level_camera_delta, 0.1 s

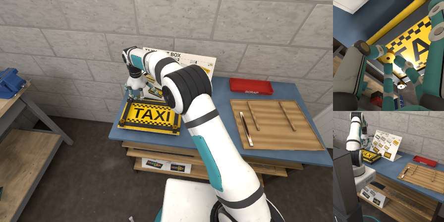R -146 669 609, 0 100 0, -19 0 -98, 20, tips 0 -18 146, 92 -30 144, 10 15 146, -11 15 146, -89 -29 145. Base. Head 8 53. Camera 796, 0 80 60, 100 0 0

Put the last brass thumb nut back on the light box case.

R473500508500475500485t500513492i497501501m494491494r507488493l500500500 B500500500 E500500
